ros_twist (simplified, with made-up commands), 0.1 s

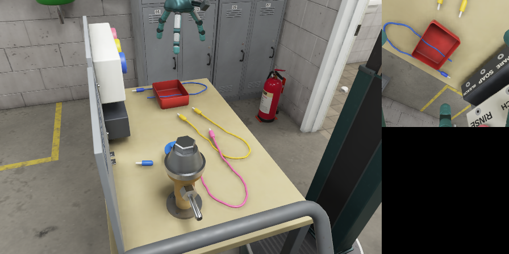R 460 -389 264, 0 1 -100, 100 5 0, 148, tips 0 -84 153, 73 42 153, -73 42 153. Camera 781 454 583, -32 -73 -60, -92 39 3

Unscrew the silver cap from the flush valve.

twist: {linear: {x: 0.029, y: -0.008, z: 0.005}, angular: {x: 0.05, y: 0.03, z: 0.81}}
gripper: {position: 0.148}
thumb: {thumb_x: 0.000, thumb_y: 0.000, thumb_z: 0.000}
index: {index_x: 0.000, index_y: 0.000, index_z: 0.000}
middle: {middle_x: 0.000, middle_y: 0.000, middle_z: 0.000}
